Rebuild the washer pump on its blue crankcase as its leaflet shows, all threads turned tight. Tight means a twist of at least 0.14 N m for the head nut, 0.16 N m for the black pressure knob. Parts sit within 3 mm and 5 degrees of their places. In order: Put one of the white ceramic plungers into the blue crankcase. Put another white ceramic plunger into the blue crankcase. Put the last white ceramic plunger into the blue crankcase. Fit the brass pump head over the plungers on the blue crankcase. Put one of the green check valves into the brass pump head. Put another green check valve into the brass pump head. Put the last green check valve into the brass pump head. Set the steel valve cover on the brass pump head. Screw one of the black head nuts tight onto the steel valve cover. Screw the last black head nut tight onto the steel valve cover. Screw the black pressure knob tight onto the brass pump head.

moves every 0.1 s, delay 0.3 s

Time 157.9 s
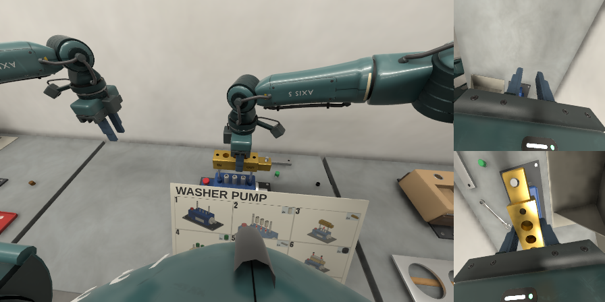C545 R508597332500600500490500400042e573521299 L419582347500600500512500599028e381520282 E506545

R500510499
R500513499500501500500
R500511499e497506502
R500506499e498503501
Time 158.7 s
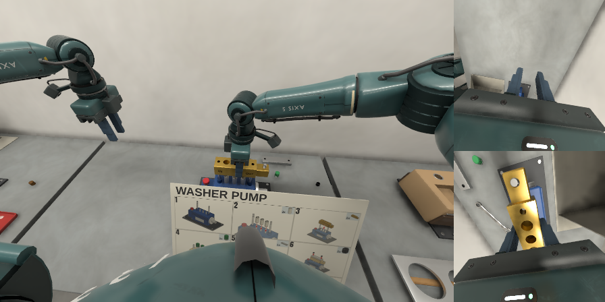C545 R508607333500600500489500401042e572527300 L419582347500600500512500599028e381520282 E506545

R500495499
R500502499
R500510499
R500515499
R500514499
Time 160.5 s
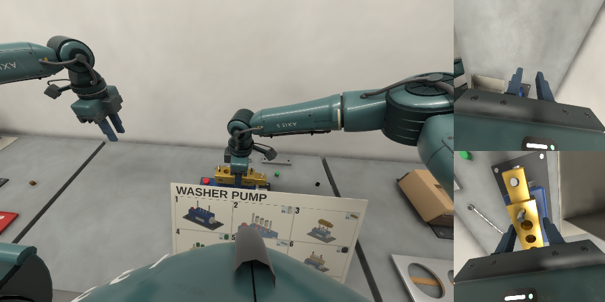C545 R508617334499600500489500401054e570533302 L419582347500600500512500599028e381520282 E506545

R500468500
R502455502e506472495
R510446506
R520448511
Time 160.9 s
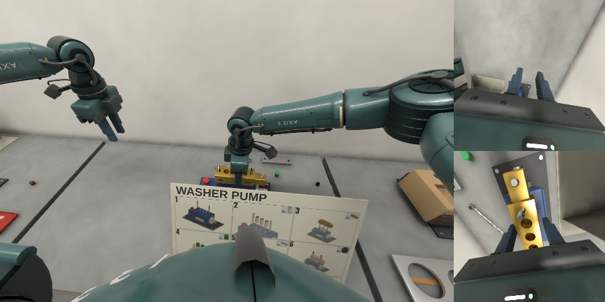C545 R508613333500600500489500401054e571529301 L419582347500600500512500599028e381520282 E506545

R536470520
R550497528
R557517532
R556525531
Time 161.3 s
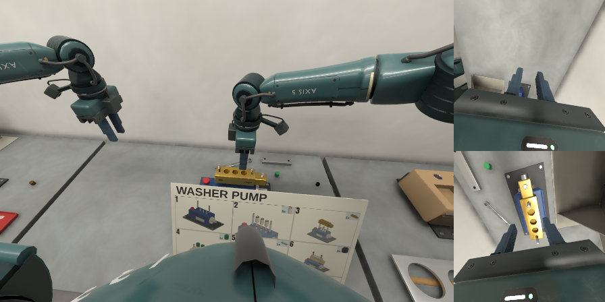C545 R513594336500600500489500401054e576520299 L419582347500600500512500599028e381520282 E506545

R551532528
R546539526500499499500
R536550520
R525557514
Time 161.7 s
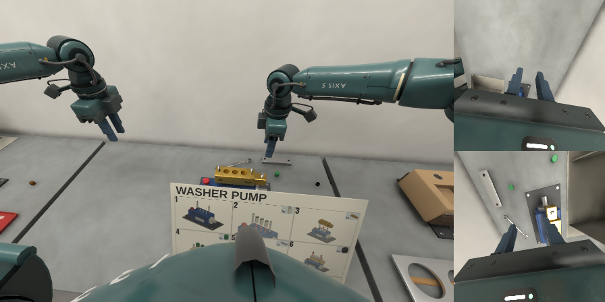C545 R534597348499600500489500401054e586525296 L419582347500600500512500599028e381520282 E506545

R512558507
R503552502
R499538500e489519503
R499523500
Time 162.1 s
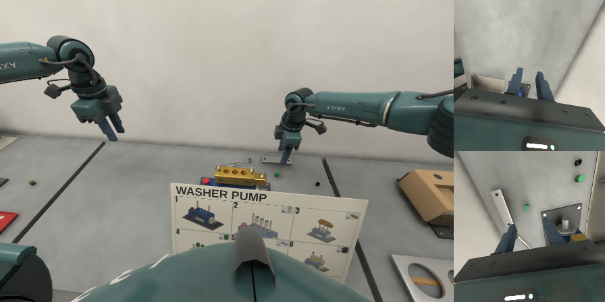C545 R550617357500600499490499400054e587538297 L419582347500600500512500599028e381520282 E506545

R500510500
hold
hold
hold
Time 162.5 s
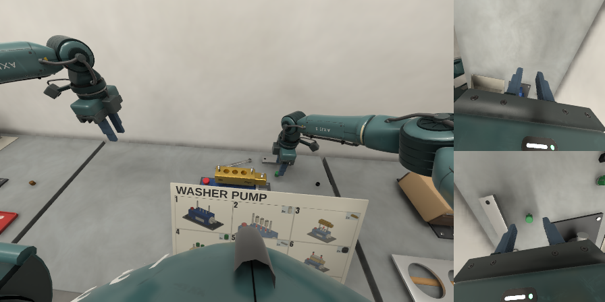C545 R551634358500600500490500400054e583547298 L419582347500600500512500599028e381520282 E506545

hold
hold
R499508501500500500480
R498515501
R498518500
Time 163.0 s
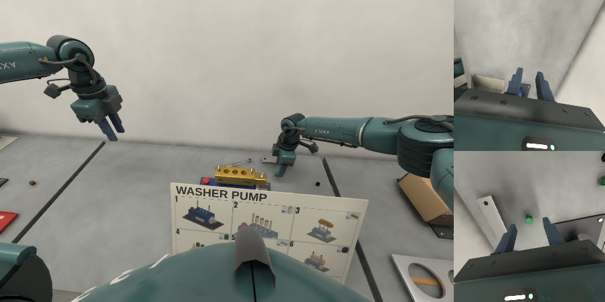C545 R551635357500600500490500400054e583547298 L419582347500600500512500599028e381520282 E506545

R499516500
R500510500
hold
hold
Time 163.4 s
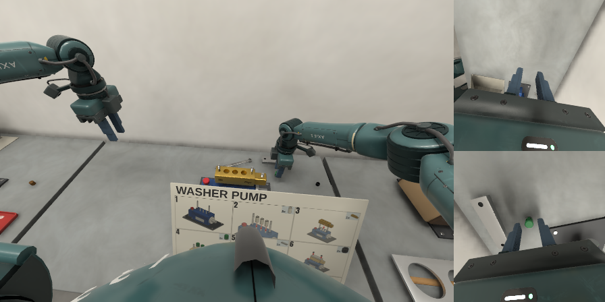C545 R551641358500600500490500400034e581552298 L419582347500600500512500599028e381520282 E506545

hold
R500499500500500500479
hold
R500500500
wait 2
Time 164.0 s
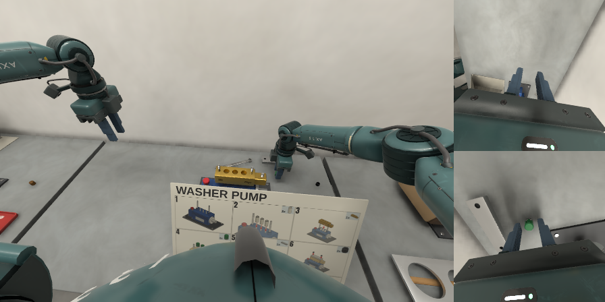C545 R551642358500600500490500400029e580553298 L419582347500600500512500599028e381520282 E506545

hold
R500497500500500500494
R500490500
R498478499500499500500
R493465496500497500500
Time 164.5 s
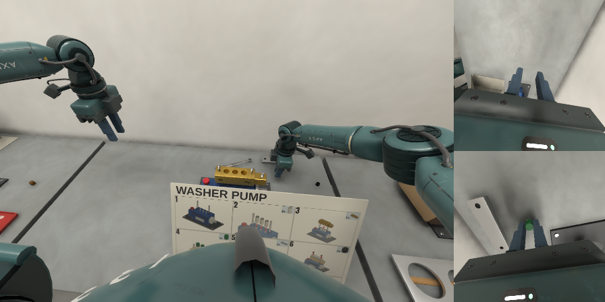C545 R551642358500600500490500400017e580553298 L419582347500600500512500599028e381520282 E506545

R484454490500494500500
R474449484500491500500
R466449479499489500500
R463450477499488500500
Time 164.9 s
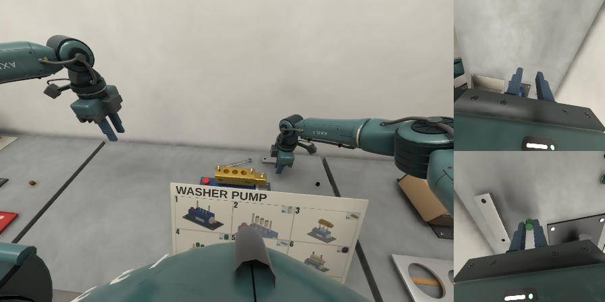C545 R549634357500600500492500400016e583547298 L419582347500600500512500599028e381520282 E506545

R462452476499488500500
R461452475500488500500e492469499
R460454475500488500500e487470500
R458456474499488500500e482474501
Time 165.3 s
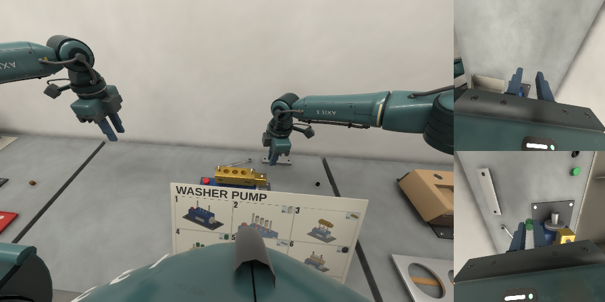C545 R537612349500600500507500400016e586533297 L419582347500600500512500599028e381520282 E506545

R463477477499490500500e483486502
R474510483500493500500
R486529491
R495527497499499501500
